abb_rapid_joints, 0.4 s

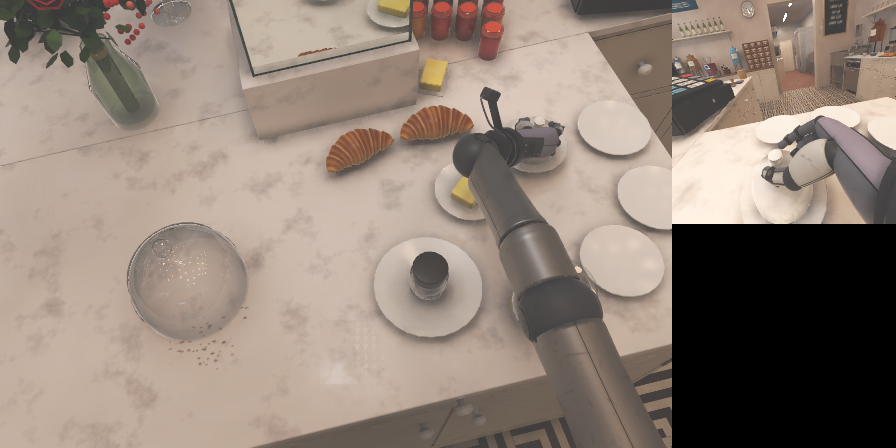R joints 98 45 -11 25 115 62 -11, 412 -748 79, 24 -81 -53, -96 -28 1, 18, tips 13 18 105, 13 61 106, 6 37 62, -9 34 56. Torso joints 740. Camera 327 -72 847, 33 -37 -87, -84 -54 -9
MoveAbsJ [97.7,44.8,-11.5,24.5,115.0,62.4,-11.4], vmax, fine, tool0;
g_MoveTo 18.4;
Set_thumb [12.5,17.9,104.7];
Set_index [12.8,60.9,105.5];
Set_middle [5.7,36.8,62.1];
Set_ring [-8.7,34.1,55.6];
Set_torso [740.2];

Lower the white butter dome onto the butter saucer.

MoveAbsJ [96.4,45.0,-10.8,22.8,115.5,62.6,-12.3], vmax, fine, tool0;
g_MoveTo 11.2;
Set_thumb [12.5,23.4,104.7];
Set_index [12.8,55.9,105.5];
Set_middle [5.7,36.9,62.1];
Set_ring [-8.7,34.1,55.7];
